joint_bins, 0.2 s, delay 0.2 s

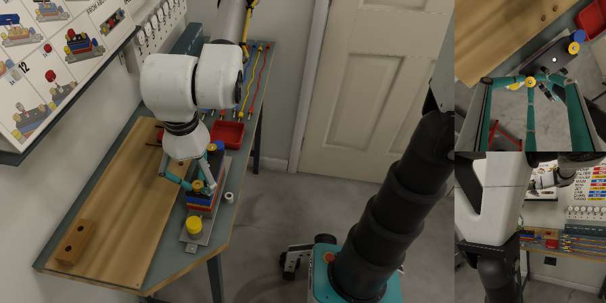R joints 82 1 -101 93 82 -87 -110, 483 134 113, -1 -14 -99, -92 -38 6, 20, tips 0 -17 198, 15 7 199, -12 9 198. Torso joints 502. Base. Camera 317 540 663, 16 -68 -72, -98 -21 -3

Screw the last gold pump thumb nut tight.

124 128 132 127 124 124 210 7 128 128 128 128 128 128 128 128 128 128 128 128 128
